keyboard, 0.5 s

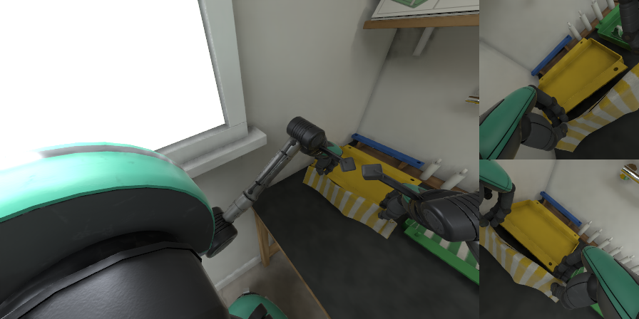R 296 402 203, -9 99 12, 73 -1 68, 0, tips 16 42 123, 23 56 125, 6 56 125, -10 44 56, -22 42 51. L 211 405 360, -2 100 9, -88 2 -47, 0, tips 16 -41 122, 24 -54 124, 6 -55 123, -10 -43 56, -22 -42 51. Base. Head 50 35. Camera 514, -9 66 75, 99 14 0

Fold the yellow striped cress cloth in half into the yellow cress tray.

R> d1 L> d1 w1
